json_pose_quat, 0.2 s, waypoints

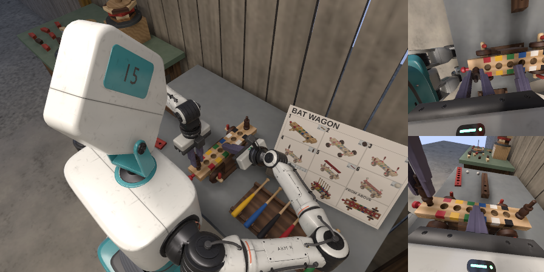R 448 63 121, 2 87 -49, 100 -2 0, 0. L 307 80 157, 0 0 -100, 100 -1 0, 23. Base. Camera -34 -402 987, 41 50 -76, 71 -70 -9
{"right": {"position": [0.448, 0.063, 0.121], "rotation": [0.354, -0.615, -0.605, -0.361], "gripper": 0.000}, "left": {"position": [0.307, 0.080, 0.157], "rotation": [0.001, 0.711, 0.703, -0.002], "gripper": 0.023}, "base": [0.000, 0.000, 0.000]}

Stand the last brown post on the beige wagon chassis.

{"right": {"position": [0.449, 0.063, 0.113], "rotation": [0.350, -0.618, -0.607, -0.355]}, "left": {"position": [0.308, 0.079, 0.149], "rotation": [0.002, 0.711, 0.703, -0.004], "gripper": 0.000}}
